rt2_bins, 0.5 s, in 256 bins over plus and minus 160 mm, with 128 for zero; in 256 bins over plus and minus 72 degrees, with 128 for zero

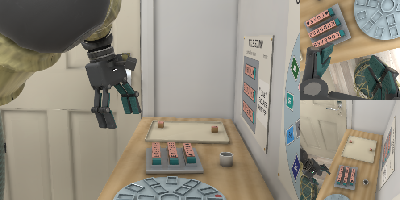R 458 -234 955, 26 -4 -97, -89 -39 -22, 80. Camera 147 -1005 1150, 45 87 -18, 89 -46 -1

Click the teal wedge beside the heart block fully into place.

1 128 128 128 128 128 128 73
